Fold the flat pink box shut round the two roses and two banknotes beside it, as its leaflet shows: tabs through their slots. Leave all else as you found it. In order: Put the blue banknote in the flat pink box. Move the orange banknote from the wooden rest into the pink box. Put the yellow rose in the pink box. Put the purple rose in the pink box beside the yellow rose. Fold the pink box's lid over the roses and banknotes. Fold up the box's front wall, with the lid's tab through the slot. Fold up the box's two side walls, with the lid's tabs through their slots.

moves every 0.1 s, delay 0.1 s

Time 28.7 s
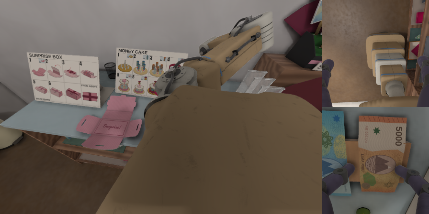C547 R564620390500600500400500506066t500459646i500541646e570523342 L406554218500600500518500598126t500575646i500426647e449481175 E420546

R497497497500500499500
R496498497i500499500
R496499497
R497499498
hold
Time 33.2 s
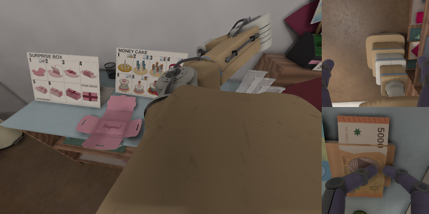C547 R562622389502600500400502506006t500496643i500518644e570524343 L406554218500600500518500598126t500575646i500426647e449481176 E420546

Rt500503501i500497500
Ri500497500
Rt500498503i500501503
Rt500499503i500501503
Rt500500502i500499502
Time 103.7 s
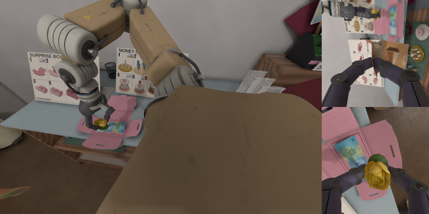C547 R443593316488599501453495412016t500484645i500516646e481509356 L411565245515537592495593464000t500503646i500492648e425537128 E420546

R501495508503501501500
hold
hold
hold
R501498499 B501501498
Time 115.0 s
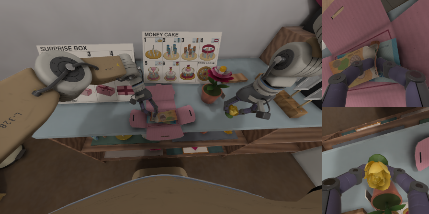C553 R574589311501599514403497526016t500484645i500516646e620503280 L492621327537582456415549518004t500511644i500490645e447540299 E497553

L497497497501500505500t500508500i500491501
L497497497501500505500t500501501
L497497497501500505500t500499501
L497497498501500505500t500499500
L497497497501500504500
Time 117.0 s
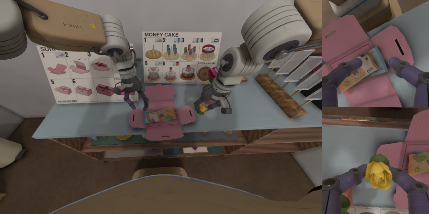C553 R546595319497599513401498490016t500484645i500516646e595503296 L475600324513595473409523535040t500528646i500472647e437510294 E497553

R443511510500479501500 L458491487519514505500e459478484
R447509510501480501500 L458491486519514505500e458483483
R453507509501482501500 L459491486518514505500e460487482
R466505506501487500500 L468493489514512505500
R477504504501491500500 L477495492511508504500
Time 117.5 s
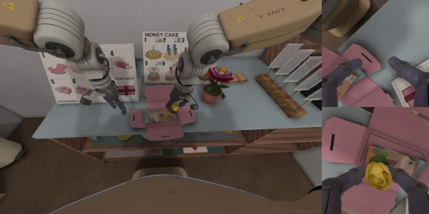C553 R518601324492599510410497456016t500484645i500516646e571508302 L454596319502600504420499560040t500528646i500472647e414499286 E497553

R490501502501496501500 L489497495505504502500
hold
hold
hold
hold
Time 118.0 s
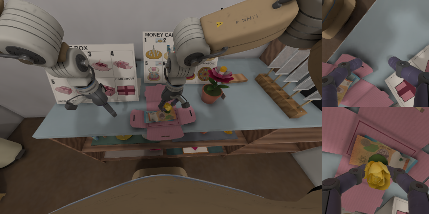C553 R511603326491599510414497448016t500484645i500516646e565509303 L448595317500599514426490566040t500528646i500472647e408497282 E497553

hold
R502499499 L502499499
R503499499
hold
hold
L501498499
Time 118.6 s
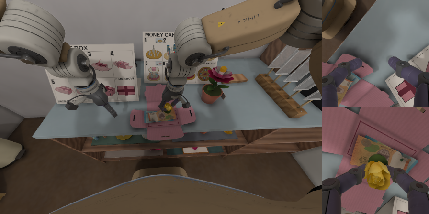C553 R512603326491599511414497448016t500484645i500516646e565509303 L448595317500599514426491566040t500528646i500472647e409497282 E497553

hold
L505500500501502499500t500495500i500505500
L512503502501506497500
L521508504502511494500i500505500
L531512507503517490500t500496500i500505500
L539516509504521487500t500495499i500508498
L543517511504523485500t500497500i500503500e500524514
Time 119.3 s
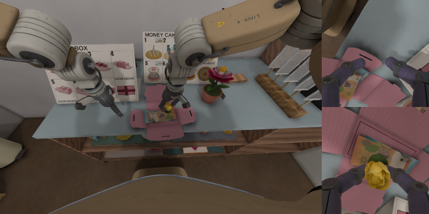C553 R512603326491599511414497448016t500484645i500516646e565509303 L457598319510598515436495577029t500523646i500477647e409501285 E497553

L546518511504525484500t500492498i500512497
L547518512504525484500t500501501i500499501
L544518511504524485500t500502501i500497501
L541517510504522487500
L534515507504517489500
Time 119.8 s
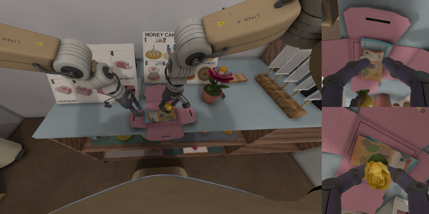C553 R512603326491599511414497448016t500484645i500516646e565509303 L480608325541591510473502596020t500519646i500483646e411515293 E497553

L525514504503509493500
L518514502501504497500
L515515501
L513515500
L512514500
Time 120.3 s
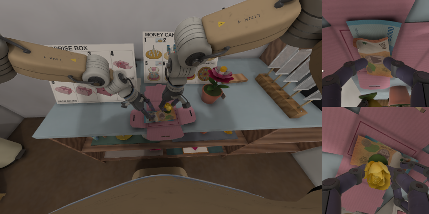C553 R512602326491599511414497448016t500484645i500516646e565509303 L493617328551586504490501600023t500520646i500480646e418526298 E497553

L510511500
L505505499
hold
hold
hold
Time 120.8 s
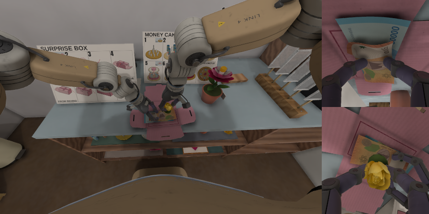C553 R512603326491599511414497448016t500484645i500516646e565509303 L497622328551586505490500600023t500520646i500480646e421530299 E497553

hold
L500500499
L500503499
L500505499
hold
L500501499
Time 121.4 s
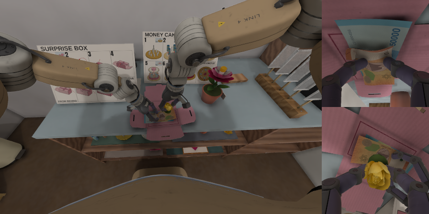C553 R512603326491599511414497448016t500484645i500516646e565509303 L497623328551586505490500600023t500520646i500480646e421531299 E497553

hold
L501500498
L504500496
L506500494
L507500493500500500500
L508499493
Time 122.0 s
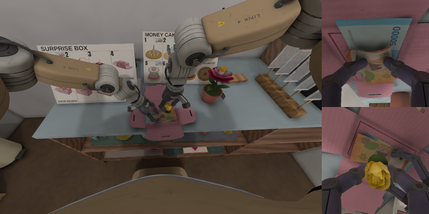C553 R512603326491599511414497448016t500484645i500516646e565509303 L498624328551586505490500599024t500521646i500480646e422531299 E497553

L508499494
L506499495
L503499496
hold
hold
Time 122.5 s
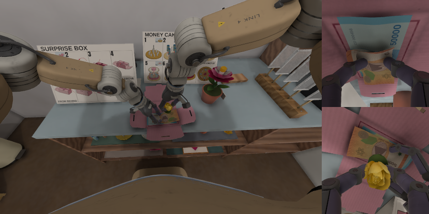C553 R512603326491599511414497448016t500484645i500516646e565509303 L501623326551586505490500599024t500521646i500480646e424531300 E497553

hold
L499492499
L496485499
L489480498
L480479497
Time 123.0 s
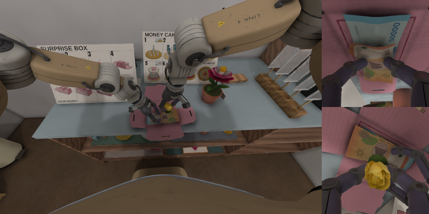C553 R512603326491599511414497448016t500484645i500516646e565509303 L500620325551586505490500599024t500521646i500480647e422530299 E497553

L471477496500499500500
R499499499 L464477494500498502500
R491503498 L457479491499492507500e476475486
R482508497 L451481489497486512500e481470484
R477514496 L448483488496482515500e486469483
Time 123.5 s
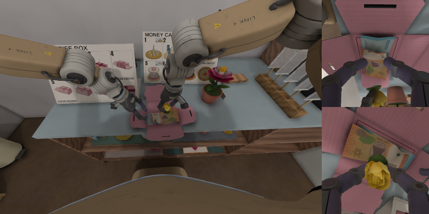C553 R509604326491599510414497448016t500484645i500516646e564510303 L481609323545589509482500598024t500521646i500480647e409519294 E497553

R477520497 L445484487496481516500
R484525498 L444483487496481517500
R493526498 L445484488496481517500e490483486
R500521499 L450485488496482516500e492487488
R501515499t500503499 L455486489496484515500
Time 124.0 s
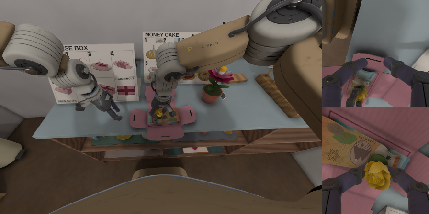C553 R501616325491599510414498448016t500484645i500516646e554518304 L452601317516598513450496587024t500521646i500480647e401506284 E497553

R501509499t500497500i500501499 L466489492497488511500
R501506499t500485501i500513501 L477492495498492508500
Rt500479501i500521501 L488495497499496505500
Rt500481500i500520500
Rt500489500i500513500
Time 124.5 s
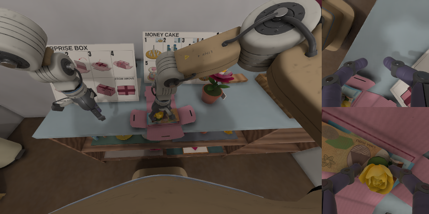C553 R501620325491599511414498448048t500467647i500531647e553522305 L438597314500599511438491578024t500521646i500480647e399501280 E497553

Rt500496500i500505500
Ri500501500
hold
hold
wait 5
R502497499
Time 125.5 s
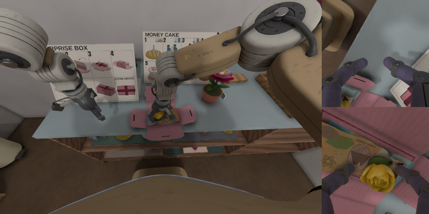C553 R501620325491599511414497448063t500460646i500539647e553522305 L438598314500599511438491578024t500521646i500480647e399501280 E497553

R502494499
R501488499
R501481499
R501473499
R503468498
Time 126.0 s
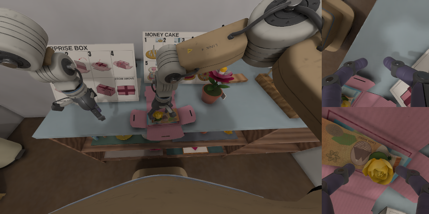C553 R501614325491599511414498448063t500460646i500539647e554519304 L438598314500599511438491578024t500521646i500480647e399501280 E497553

R518470497500502499500e514477495
R534473496500504498500
R549478495501505497500
R557481495501506497500
R557483495501506497500
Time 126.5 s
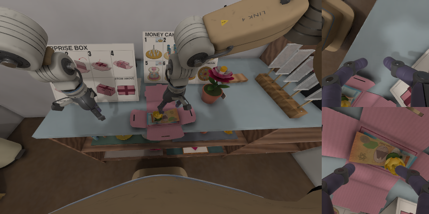C553 R517600324494599513412501453063t500460646i500539647e566508302 L438597314500599511438491578024t500521646i500480647e399501280 E497553

R553485495500506497500
R542488495500505497500e530489491
R528492496500503498500
R514495497
hold
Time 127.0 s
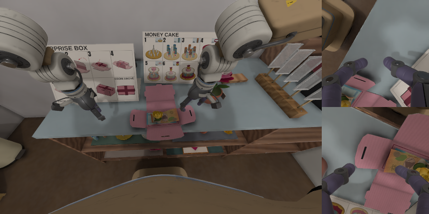C553 R538595322498599514408504461063t500460646i500539647e585502298 L438597314500599511438491578024t500521646i500480647e399501280 E497553

R500499499500500499500
hold
hold
B500503500
R501499499 B500507500
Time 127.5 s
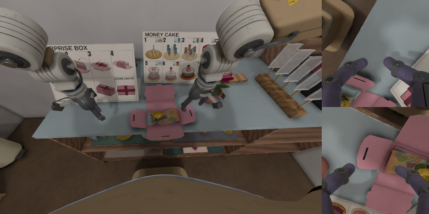C553 R538595322499599514408505461063t500460646i500539647e585501298 L438597314499599511438491578024t500521646i500480647e399501280 E497553

B501513499
B501518499
B501523500
B500528500
B500534500
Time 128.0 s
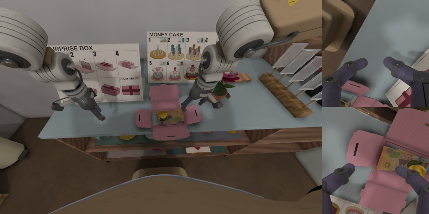C553 R538595322499599514408505461063t500460646i500539647e587501298 L438597314499599511438491578024t500521646i500480647e400501280 E497553

B501539499
B501544499
B501547500
B501553500
L499499498 B502556499
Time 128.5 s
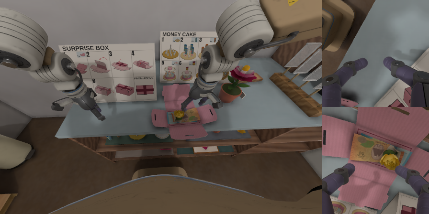C553 R538595322499599514408505461063t500460646i500539647e588501298 L438597314499599511438491578024t500521646i500480647e401501280 E497553

B502560499
B502561500
B501566500
B501570499
B502570499
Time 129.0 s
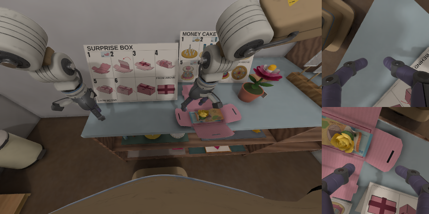C553 R538595322499599514408505461063t500460646i500539647e588501298 L438597314499599511438491578024t500521646i500480647e402501280 E497553

B502574499
B502574499
B502577499
B502577499
B502578499
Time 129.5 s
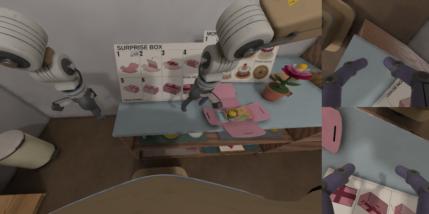C553 R538595322499599514408505461063t500460646i500539647e589501298 L438597314499599511438491578024t500521646i500480647e403501280 E497553

B502578499
B502578499
B502577499
B502577499
B501574499
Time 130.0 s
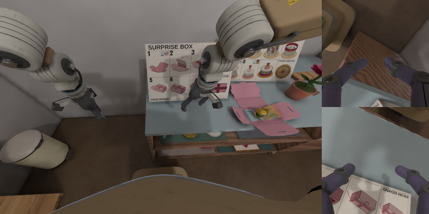C553 R538595322499599514408505461063t500460646i500539647e589501298 L438597314499599511438491578024t500521646i500480647e403501280 E497553

B501572499
B502569500
B502567500
B502565499
B501562499
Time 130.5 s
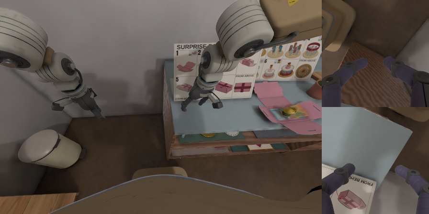C553 R538595322499599514408505461063t500460646i500539647e589501298 L438597314499599511438491578024t500521646i500480647e402501280 E497553

B501558499
B501555499
B502551500
B501547500
B501541499
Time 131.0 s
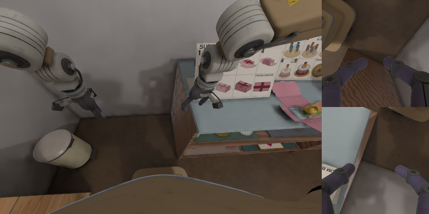C553 R538595322499599514408505461063t500460646i500539647e588501298 L438597314500599511438491578024t500521646i500480647e401501280 E497553

B501537499
B501532500
B500528500
B500522500
B501517500
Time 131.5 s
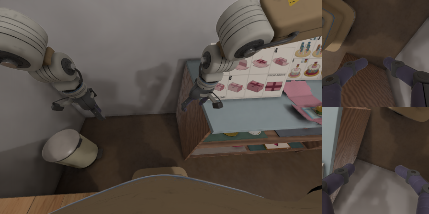C553 R538595322499599514408505461063t500460646i500539647e587501298 L438597314500599511438491578024t500521646i500480647e400501280 E497553

B501511500
B500506500
hold
hold
hold
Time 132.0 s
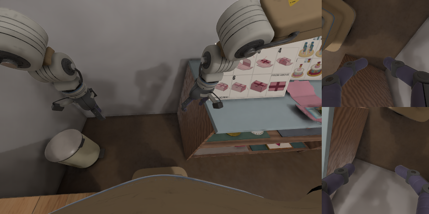C553 R538595322499599514408505461063t500460646i500539647e586501298 L438597314500599511438491578024t500521646i500480647e399501280 E497553

hold
hold
B502500500
B506500500
B511500500
B515500500
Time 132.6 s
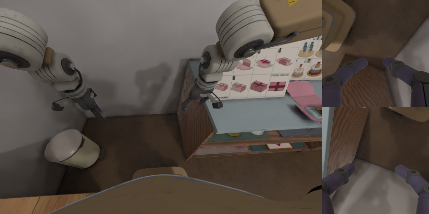C553 R538595322499599514408505461063t500460646i500539647e585501299 L438597314499599511438491578024t500521646i500480647e399501281 E497553

B518499500
B522499500
B526499500
B530499500
B533499500
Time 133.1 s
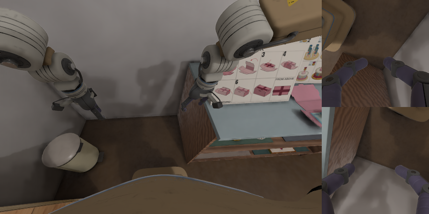C553 R538595322499599514408505461063t500460646i500539647e585501299 L438597314499599511438491578024t500521646i500480647e399501280 E497553

B536499500
B538499500
B542499500
B543499500
B544499500
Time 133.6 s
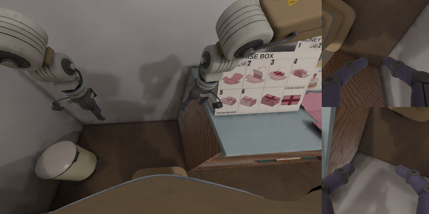C553 R538595322499599514408505461063t500460646i500539647e585501299 L438597314499599511438491578024t500521646i500480647e399501281 E497553

B546499500
B547498500
B547498500
B547499500
B548499500
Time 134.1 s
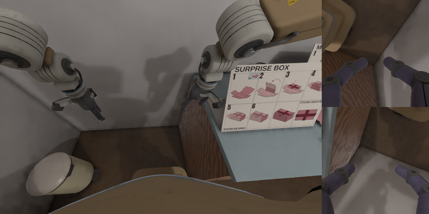C553 R538595322499599514408505461063t500460646i500539647e585501298 L438597314499599511438491578024t500521646i500480647e399501280 E497553

B548499500
B546499500
B544499500
B544498500
B542498500
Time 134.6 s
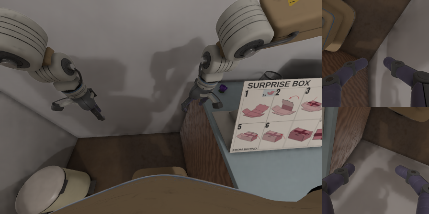C553 R538595322499599514408505461063t500460646i500539647e585501298 L438597314499599511438491578024t500521646i500480647e399501280 E497553

B540499500
B536499500
B534499500
B530499500
B527499500
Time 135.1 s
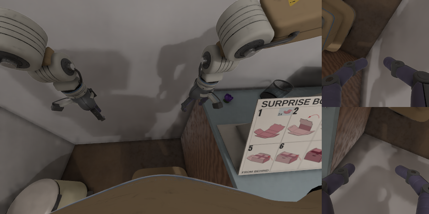C553 R538595322499599514408505461063t500460646i500539647e585501298 L438597314499599511438491578024t500521646i500480647e399501280 E497553

B523499500
B520500500
B516500500
B512500500
B507500500
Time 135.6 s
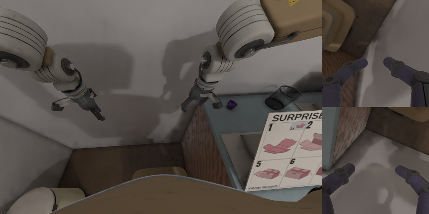C553 R538595322499599514408505461063t500460646i500539647e585501298 L438597314499599511438491578024t500521646i500480647e399501280 E497553

hold
hold
hold
hold
hold
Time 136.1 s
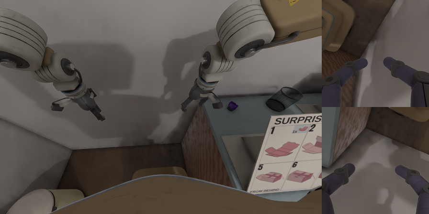C553 R538595322499599514408505461063t500460646i500539647e585501298 L438597314499599511438491578024t500521646i500480647e399501280 E497553

R509500502
R520501505
R534502509500500501500
R545503512
R553504515500500501500
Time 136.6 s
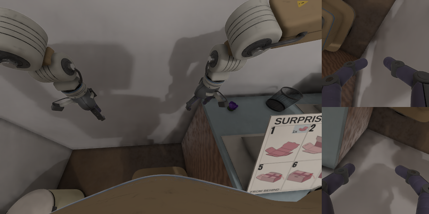C553 R546596325499599514408504461063t500460646i500539647e593503297 L438597314500599511438491578024t500521646i500480647e399501280 E497553

R557505517500500501500
R557505517500500501500
R557505517
R556504517500500500500e529518487
R556504516500500501500e526522489
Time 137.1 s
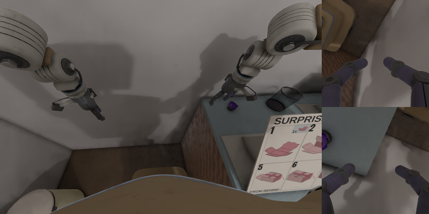C553 R574599334496599513408502460063t500460646i500539647e614509290 L438597314499599511438491578024t500521646i500480647e398501280 E497553

R556505516e520519491
R553506515e512512494
R540509512501499500500e507514499
R527514508e504515502
R512518504
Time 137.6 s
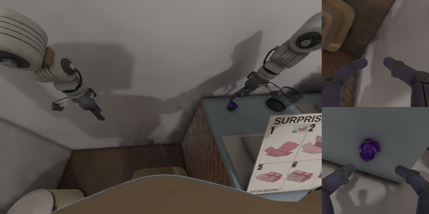C553 R601603342494599512408499460063t500460646i500539647e624518284 L438597314499599511438491578024t500521646i500480647e398501280 E497553

R503517501
R499510499
hold
hold
hold
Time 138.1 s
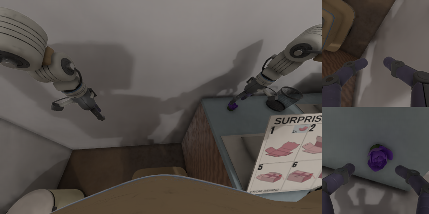C553 R605610343494599513409500460063t500460646i500539647e625523285 L438597314499599511438491578024t500521646i500480647e398501280 E497553

hold
hold
R497498499
hold
R498498499
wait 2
R498507497
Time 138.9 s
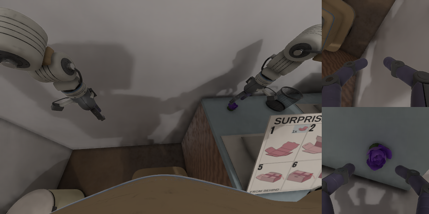C553 R604610344494599513409500460063t500460646i500539647e625522285 L438597314499599511438491578024t500521646i500480647e398501280 E497553

R497516496e499514505
R498521496499501500500e500518505
R499522497t500506500i500494500e498515506
R499518499t500512500i500488500
R499512499t500512500i500488500
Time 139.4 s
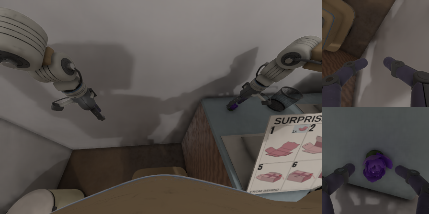C553 R604618343494599512408500460061t500461646i500538647e625528287 L438597314499599511438491578024t500521646i500480647e398501280 E497553

R499506498t500513500i500487500
Rt500513500i500487500
Rt500513500i500487500
Rt500504499i500494499
R499499499t500507498i500491497
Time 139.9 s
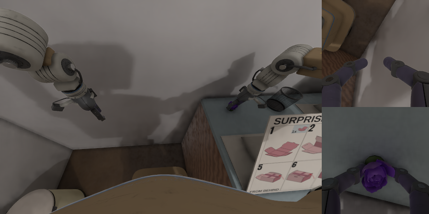C553 R604622342494599512408500460022t500481647i500520647e625530287 L438598314499599511438491578024t500521646i500480647e398501280 E497553

Rt500507498i500490497
Rt500507498
Ri500493498
hold
R500499499
